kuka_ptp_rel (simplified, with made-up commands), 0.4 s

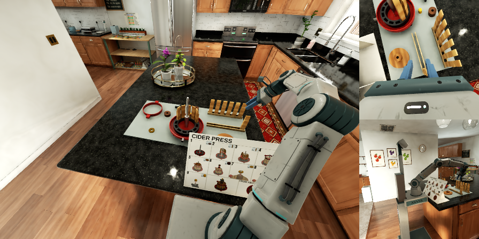R joints 34 46 24 62 14 77 -97, 678 -126 245, 12 50 -86, 97 -23 1, 34. Torso joints 614. Base. Head 11 44. Camera 4 166 714, 71 14 -69, 19 -98 0

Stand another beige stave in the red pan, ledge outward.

PTP_REL {A1 -0.53, A2 11.37, A3 -0.20, A4 -11.99, A5 -4.45, A6 6.82, A7 -10.33}
